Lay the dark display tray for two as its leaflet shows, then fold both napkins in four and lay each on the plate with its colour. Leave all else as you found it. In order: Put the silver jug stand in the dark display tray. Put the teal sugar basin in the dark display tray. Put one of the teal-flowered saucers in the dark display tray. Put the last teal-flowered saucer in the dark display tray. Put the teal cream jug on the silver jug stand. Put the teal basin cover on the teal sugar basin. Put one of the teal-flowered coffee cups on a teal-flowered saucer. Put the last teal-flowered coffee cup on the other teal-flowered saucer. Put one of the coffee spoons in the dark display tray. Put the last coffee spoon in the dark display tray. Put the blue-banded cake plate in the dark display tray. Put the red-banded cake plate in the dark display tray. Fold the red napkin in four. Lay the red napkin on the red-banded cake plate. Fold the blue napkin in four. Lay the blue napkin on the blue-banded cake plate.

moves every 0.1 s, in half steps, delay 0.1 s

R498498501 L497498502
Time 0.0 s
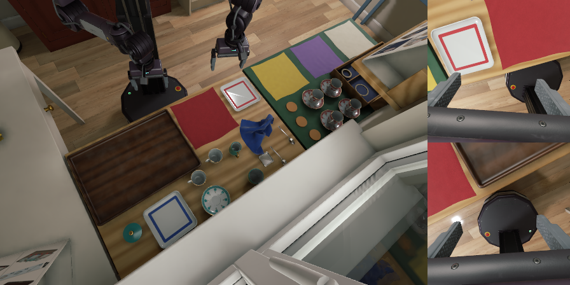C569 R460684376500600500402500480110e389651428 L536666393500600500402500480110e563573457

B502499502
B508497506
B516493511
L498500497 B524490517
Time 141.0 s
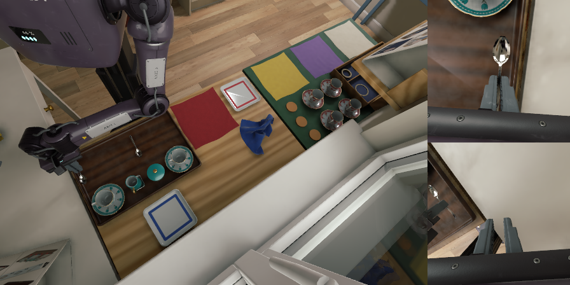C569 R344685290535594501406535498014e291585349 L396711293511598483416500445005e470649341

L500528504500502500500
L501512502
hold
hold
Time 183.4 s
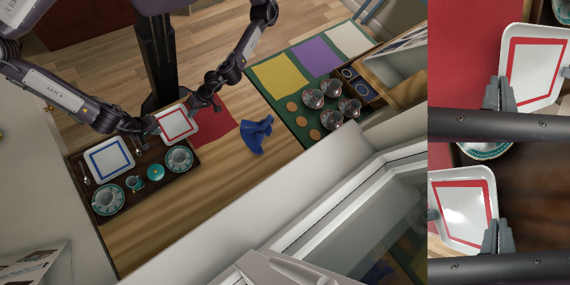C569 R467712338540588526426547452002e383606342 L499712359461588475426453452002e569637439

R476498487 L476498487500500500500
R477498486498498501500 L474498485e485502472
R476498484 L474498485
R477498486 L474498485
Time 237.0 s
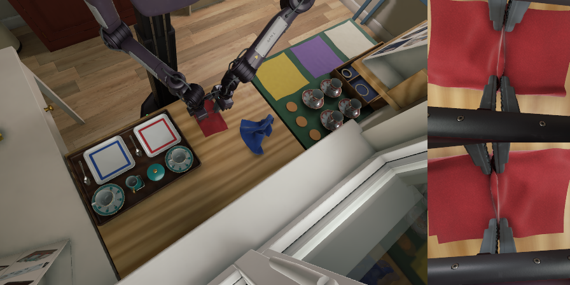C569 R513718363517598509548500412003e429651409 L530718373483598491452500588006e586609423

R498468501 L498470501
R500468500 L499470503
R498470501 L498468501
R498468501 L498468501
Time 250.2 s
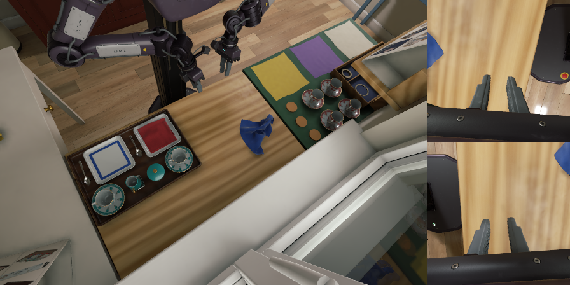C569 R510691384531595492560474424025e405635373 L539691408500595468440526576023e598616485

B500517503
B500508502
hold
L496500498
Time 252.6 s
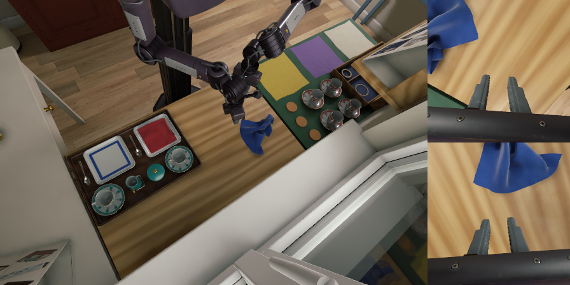C569 R551694347521598497522492403025e463653395 L559694382503599488414508550026e605621445

R543500448506516501500 L514502461507486503500e501472455
R515498482
hold
hold
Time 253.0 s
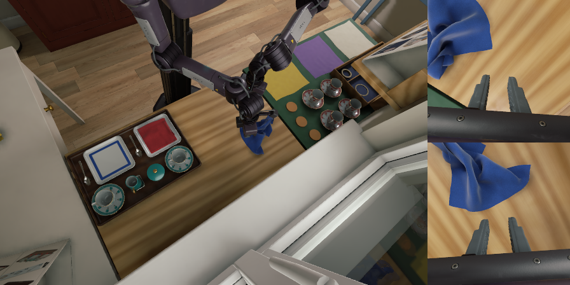C569 R561694335519598499511497401028e477650388 L562695374502600494409504541026e605616435

hold
hold
R501500497
hold
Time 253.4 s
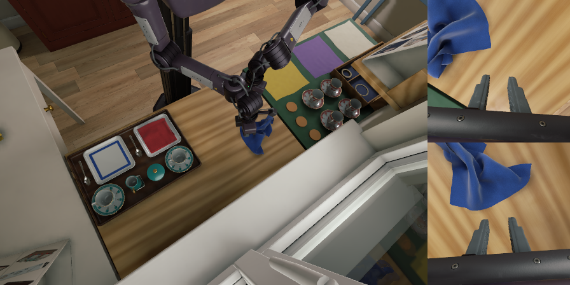C569 R560694336519598498511496401028e477651389 L562695374502600493409504542026e605616435

Re504498491
Re508498486
R504500495500504500500e514492477 L501498497502498499500
R528504469504512502500e540484450 L510502475506490501500e495478468
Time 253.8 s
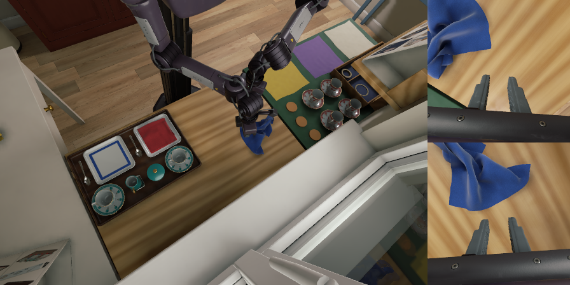C569 R560694335519598498511496401028e477651388 L562695374502600493409504542026e605616435

R549508446508518502500e554472424 L518508454509482504500e493464446
R550514448507514500500e550468418 L519514451508484502500e489468448
R548522459506512499500e548464417 L510520463506490501500e488478461
R552528473 L508524474e488484470
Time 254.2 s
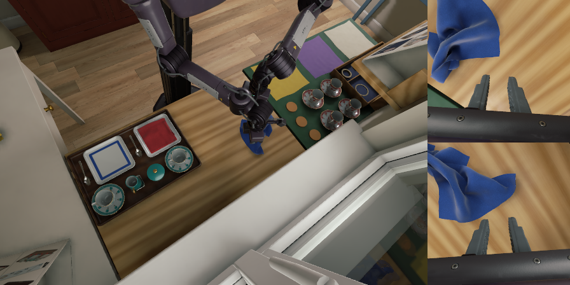C569 R568696327516599498503497400028e484647380 L565697366500600499405501532026e604611426

R544528484 L509530480e486496478
R540532492501502497500 L507534484e483508484
R540530492 L504534488
R531526493 L504526488
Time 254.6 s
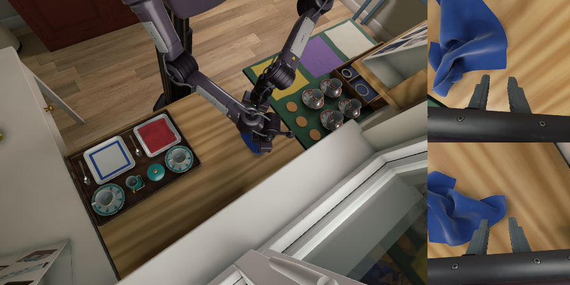C569 R578703322517599500499500400028e492640368 L567704361500600500405500531026e601610421

R520518495 L502516492
R508508498 L501508497
hold
hold
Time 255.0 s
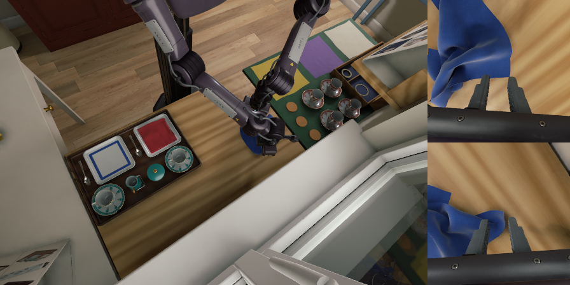C569 R584708321518598500499500400028e497636364 L568708359500600500405500531026e599611420

hold
L498498501
hold
R498504501 L498504501
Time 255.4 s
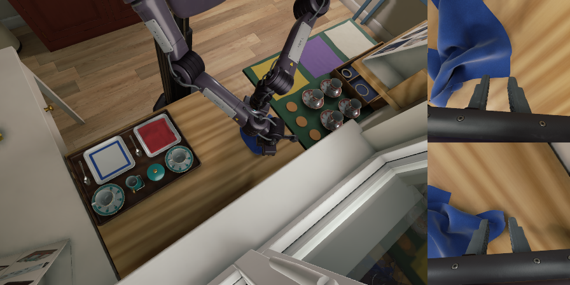C569 R584708321518598500499500400028e497636364 L568708359500600500405500531026e599611420

R497512502 L498514501
R497522502 L497526502
R498530501 L497532502
R499528503 L498536501
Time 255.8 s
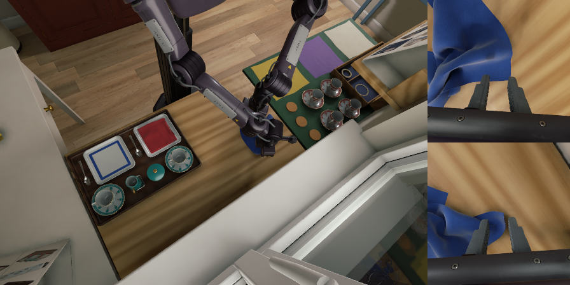C569 R583712321518598500499500400028e497635363 L568712359500600500405500531026e598613420

R499522503 L500536500
R499518503 L499528503
R499514503 L498518504
R499512503 L498512501
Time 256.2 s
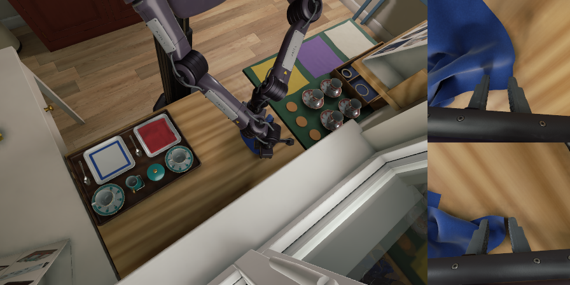C569 R584717321518598500498500400028e499633362 L568719359500600500405500531026e595616420

R499512503 L498510501
R499512503 L498506501
R501510502 L498502501
R498506501
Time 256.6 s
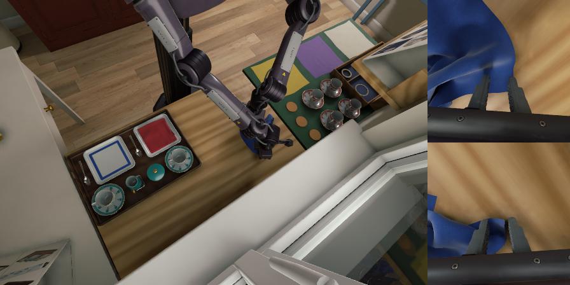C569 R585720321518598500498500400028e502631361 L568721359500600500405500531026e594617419

hold
hold
R497502502500500500496 L499502503500498500497
hold
L498502501500500500497
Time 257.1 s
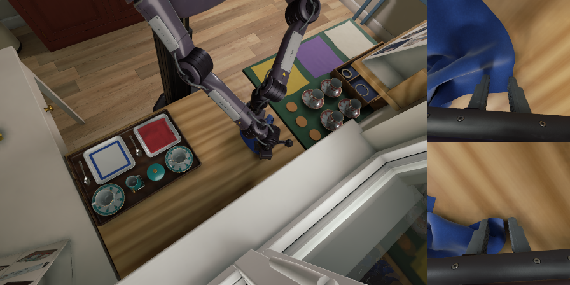C569 R585721321518598500499500400028e503629361 L568721359500600500405500530026e594617419

L498502501500500500497
hold
L499502503500500500497
hold
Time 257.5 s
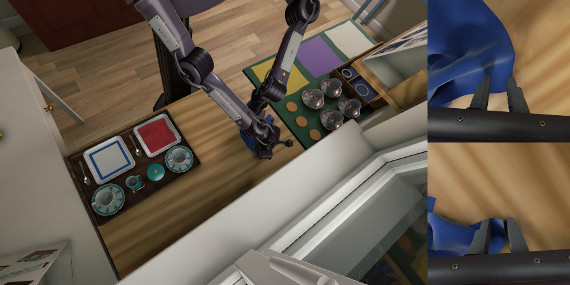C569 R585721321518598500499500400024e503629361 L568721359500600500405500530023e594617419

hold
R495502503500500500496 L499502503500500500497
hold
hold
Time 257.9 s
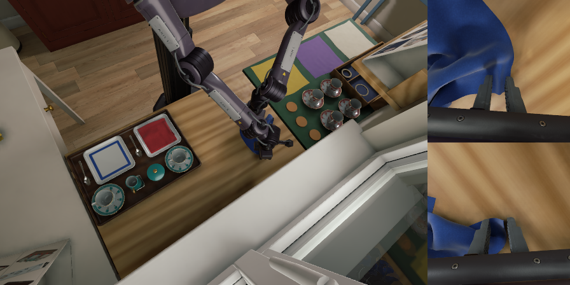C569 R585721321518598500499500400024e503629361 L568721359500600500405500530018e594617419

hold
R494502501498500501496 L501502502500500500497
hold
R495502503500500500497
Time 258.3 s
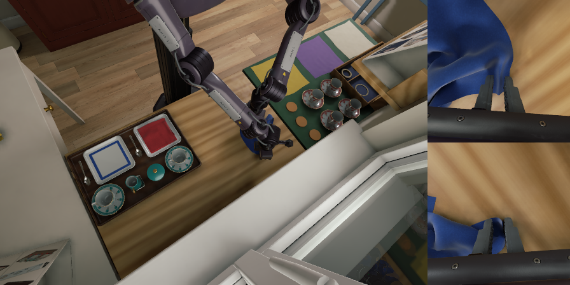C569 R585721321518598500499500400016e504629361 L568721359499600500405500531015e594617419

hold
hold
R494502501500500500497 L499502503499500498497
hold
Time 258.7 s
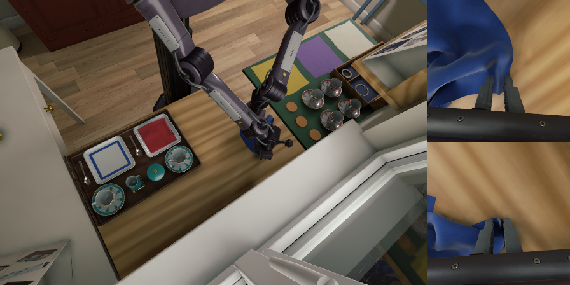C569 R585721321518598500499500400014e504629360 L568721359499600500405499531015e594617419

L498502501500500500497
hold
L499502503500500500503
R495502503500500500497 L499502503500500500497
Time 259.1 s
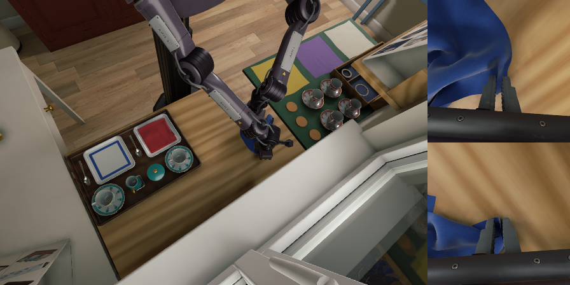C569 R585721321518598500499500400011e504629360 L568721359500600500405500531008e594617419

R495502503500500500507
L498502501502500499497
hold
hold
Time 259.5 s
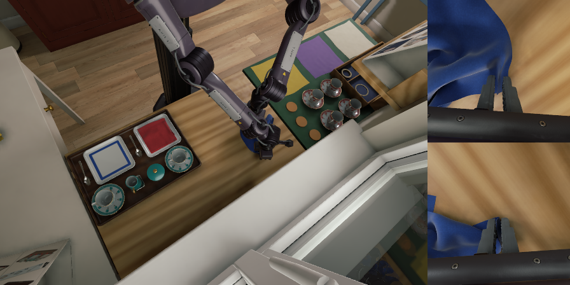C569 R585721321518598500499500400008e504629360 L568721359500600500405500531005e594617419

L501502502500500500506
hold
hold
R493502504500502500497 L499502503500500500497
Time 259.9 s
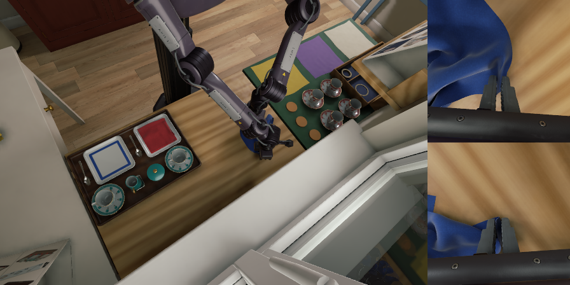C569 R585721320518598500499500400008e504629360 L568721359500600500405500531006e594617419

hold
hold
hold
L499502503500498500505
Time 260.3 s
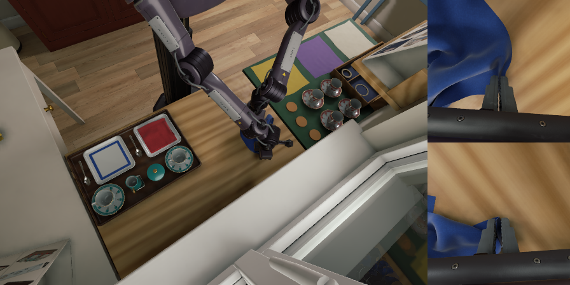C569 R585721321518598500499500400002e503629361 L568721359500600500405500531002e594617419

R495502503500500500505
hold
hold
R493502504501500502495 L499502503500500500495
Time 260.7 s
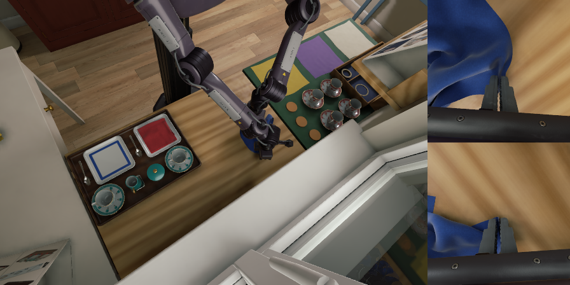C569 R585721320518598500499500400005e503629361 L568721359500600500405500530004e594617419

hold
hold
hold
hold
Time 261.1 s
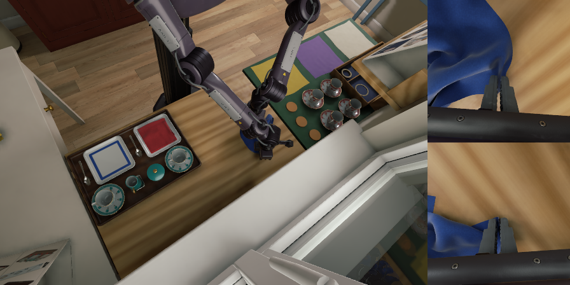C569 R585721320518598500499500400002e504629360 L568721359500600500405500530002e594617419

hold
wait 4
R493494504500502500500 L499494503
R493486504499506503500 L499486503
R495478503499508503500 L499480503
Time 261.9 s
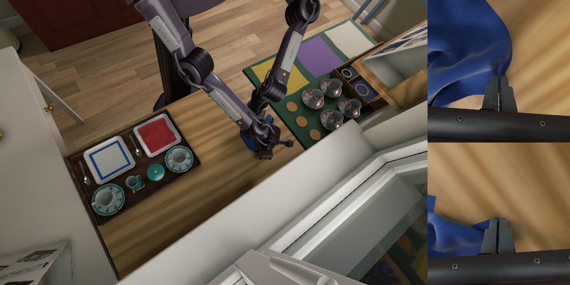C569 R585721321517598500498500400001e503630361 L568721359500600500405500530002e594617420

R497472502501510502500 L499476503
R493472500501516502500 L502472503
R492470498501522502500 L504472507499498498500
R492470498502528503500 L507470507500494500500e514484503
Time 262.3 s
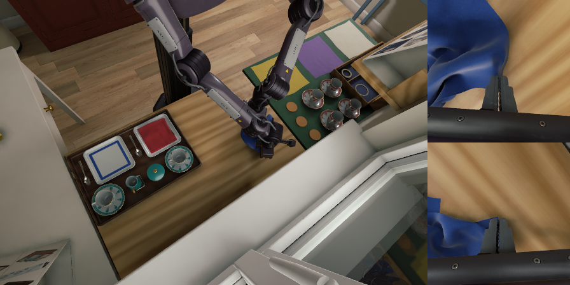C569 R585716320516599499490500401001e501633363 L568716359500600500405500530002e597615420

R493470497500532504500 L507468507500494500500e514482501
R492470498500534504500 L508468509500494500500
R492470498503534505500 L506470510500494500500
R493466497503534505500 L508468509500494500500
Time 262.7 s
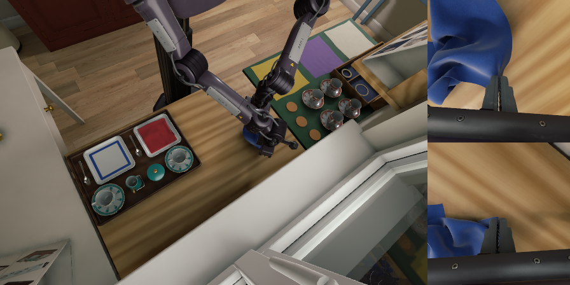C569 R583710320512599496467501406001e499635365 L570710361500600500403500526002e600612422

R493466497500534504500 L510468508500494500500
R492470498500534504500 L508468509502494499500
R492470498502534503500 L508468509502494499500
R491468496502532503500 L510468505500496500500e513476502
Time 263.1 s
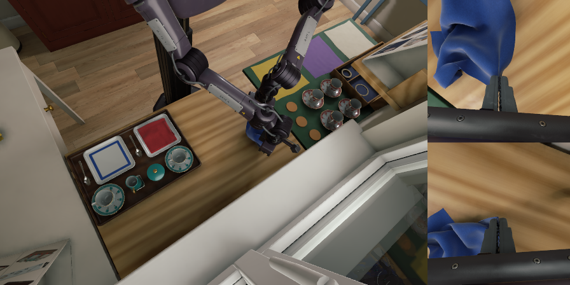C569 R582703319508600495443501418001e500635366 L572703363500600500402500521002e604609425

R491468496502532503500 L512468504e515464498
R489466497504534502500 L515468505500502500500e516460495
R487466498504534502500 L517468504500506500500e515456493
R487468498503534501500 L519466505500506500500e514456496
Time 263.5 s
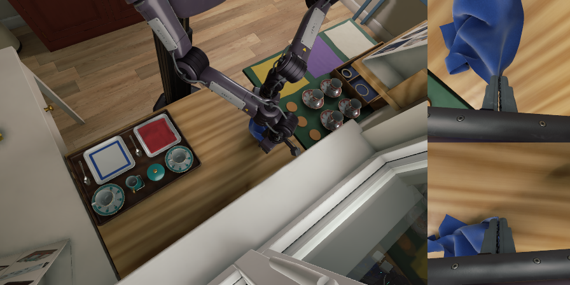C569 R581696318505600496424501434001e500635367 L576696363500600499402500520002e607602425

R487466498501534502500 L518466503500506500500e511462498
R487466498502534503500 L517468504503506501500e508472502
R489466497504534502500 L519466505502508499500e507472500
R489468497503534501500 L520466502500506500500e509468504
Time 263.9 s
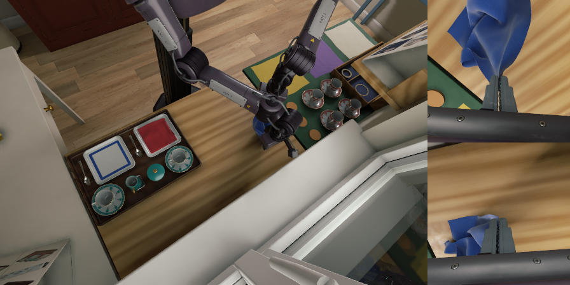C569 R579689317502600497410501456001e500635367 L580689364500600500403500525002e610594426

R488468500503532501500 L518468503500506500500e508464502
R487466498504532502500 L517466504500506500500e508468505
R487466498504534502500 L518466503500508500500e507476507
R488464500503534501500 L519468500500510500500e504470502
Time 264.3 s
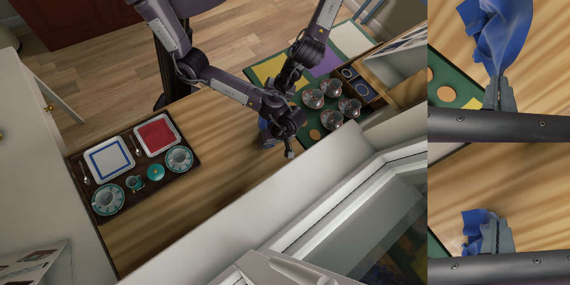C569 R577682317501600499402500480001e500635366 L585682364500600500405500530002e613587428

R488466503500532500500 L517468497500510500500e500462493
R486466504500532500500 L517466497500512500500e501466494
R484468505500532500500 L517466497502514499500e500468496
R486466504500532500500 L517464497500512500500e498460497
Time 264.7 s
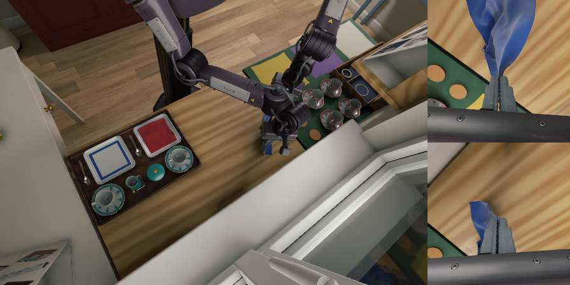C569 R574675317500600500400500505001e499635364 L589675364500600500407500538002e614579428

R487466506500534500500e500492488 L517466497500512500500e498464497
R484466505500534500500 L518466496500514500500e495466496
R484470505501532502500 L517468497502514499500e495468496
R486464504500532500500 L516464495499512498500e493466497
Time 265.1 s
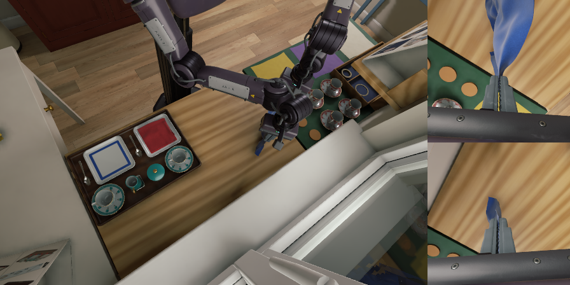C569 R572668318501600500405501531001e497635362 L593668363499600500412500547002e614571429

R484468505500532500500 L515468498500512500500
R487470506500528500500 L515470498500512500500
R490472504500524500500e505494504 L512474497500510500500
Re506500513 L504486500
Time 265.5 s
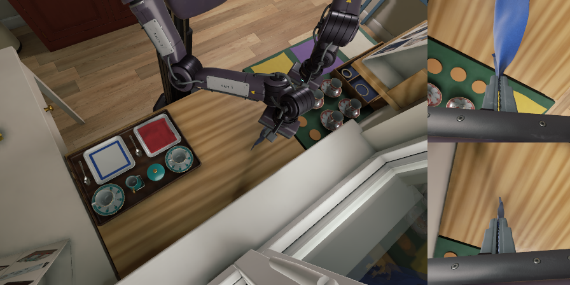C569 R569661318500600500414501552001e496634358 L597661362500600500416500555002e613565430

R497496502500504500500
L498498501
hold
hold
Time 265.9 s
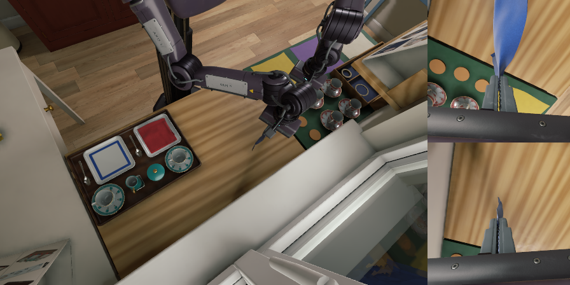C569 R569659319500600500418500557001e496635360 L598659362500600500418500557002e613564430

hold
hold
R494498501
hold
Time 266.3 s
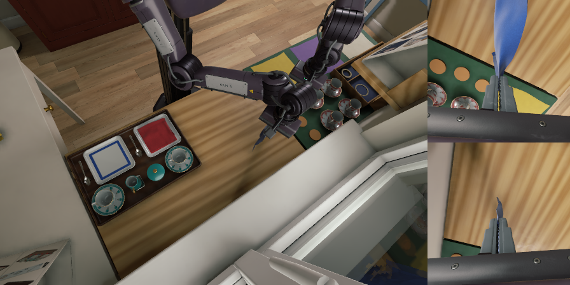C569 R569659319500600500418500557001e496635360 L598659362500600500418500557002e613564430

hold
hold
hold
hold
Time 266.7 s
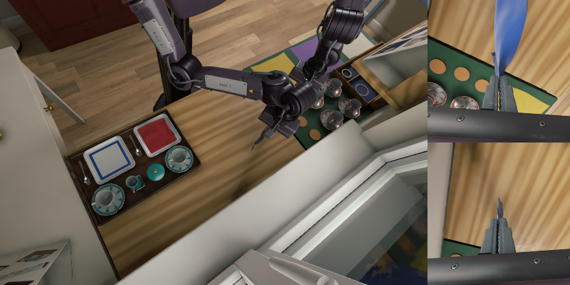C569 R569659319500600500418500557001e495635360 L598659362500600500418500557002e613564430

hold
hold
R491506505 L490506506
R483516510 L483516510
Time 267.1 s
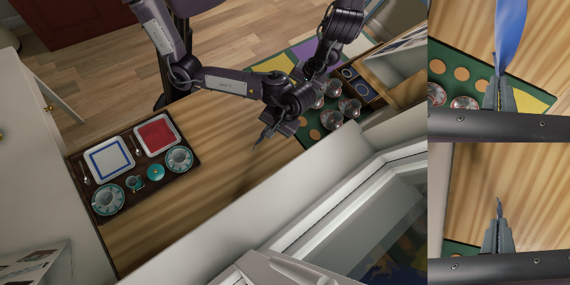C569 R569659319500600500418500557001e495635360 L598659362500600500418500557002e613564430

R476524515 L477524516
R473526517 L475526520
R471528518 L473528521
R469530519 L472530519
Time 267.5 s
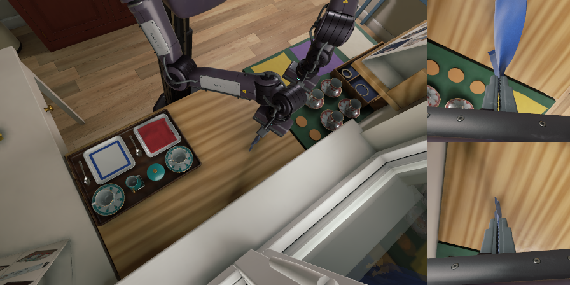C569 R565664321500600500418500557001e490639362 L595664365500600500418500557002e614566431

R471530518 L472530519
R471530518 L472530519
R471530518 L473530521
R471530518 L473530521
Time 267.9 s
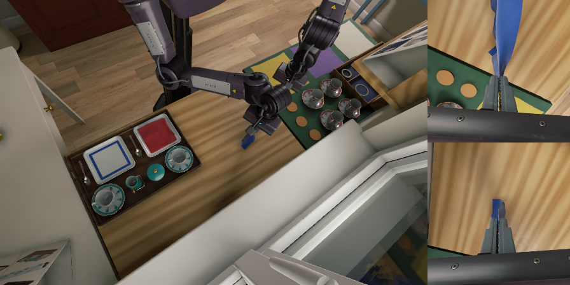C569 R559671325500600500418500557001e484643365 L589671369500600500418500557002e614570431

R471530518 L473530521
R471530518 L472530519
R471530518 L472530519
R472530519 L472528519
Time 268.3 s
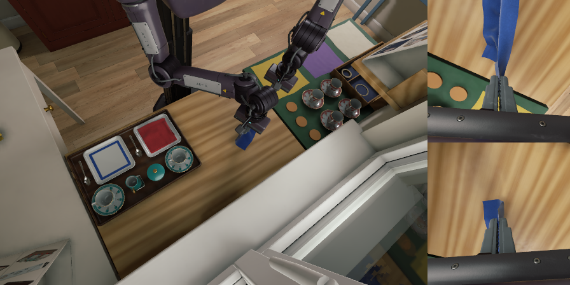C569 R553678329500600500418500557001e477647369 L583678373500600500418500557002e615575431

R472530519 L472530519
R473530517 L474530518e494512487
R473530517e492506510 L472530519e494514490
R474530518e479508527 L472528519
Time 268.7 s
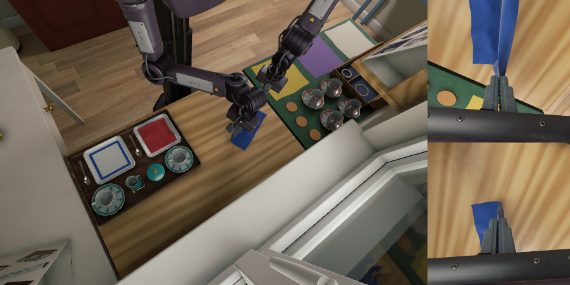C569 R547685333500600500418500557001e471650374 L578685377500600500418500557002e614578429

R472532519 L474530518
R472532519 L475532520
R471530518 L474530518
R471530518 L472530519
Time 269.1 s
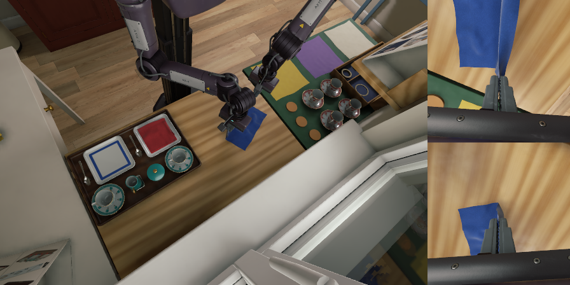C569 R541692337500600500418500557001e465652379 L572692381500600500418500557002e613583428

R473528517 L472528519
R475528517 L475528517
R475528517 L475528517
R475526517 L477526516
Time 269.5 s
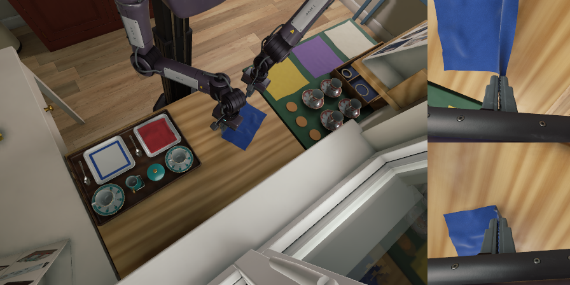C569 R536698340500600500418500557001e459652384 L567698385500600500418500557002e612588427

R477526516 L477524516
R477526516 L477524516
R477526516 L477526516e489518490
R477524516 L477526516e489518490
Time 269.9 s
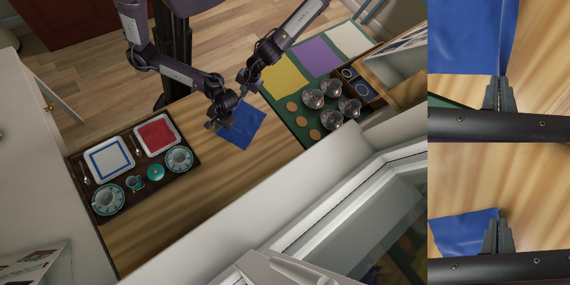C569 R531704344500600500418500557001e455653389 L562704388500600500418500557002e610593425

R477524516 L477526516e490518492
R477526516 L477526516
R477526516 L478524518
R477524516 L477522516
